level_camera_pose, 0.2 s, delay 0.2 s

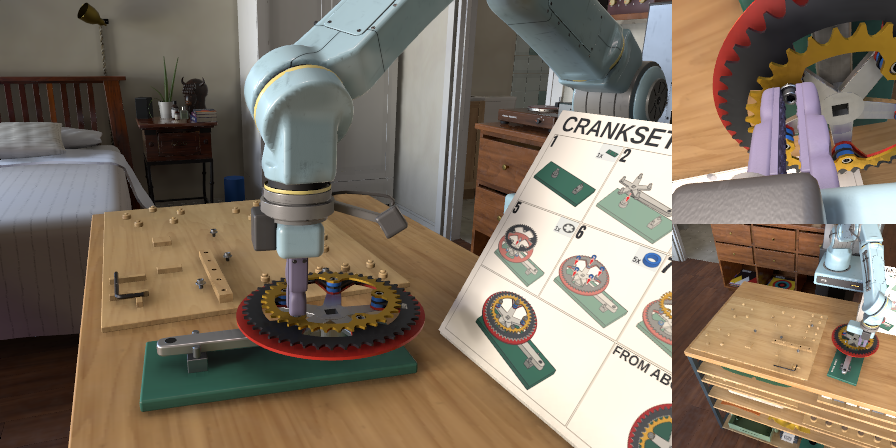R -37 236 519, -2 100 0, -22 0 97, 8. Base. Camera 1156, 0 29 96, 100 -1 0
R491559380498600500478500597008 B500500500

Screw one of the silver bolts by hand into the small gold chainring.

R490560380499600501564499577005
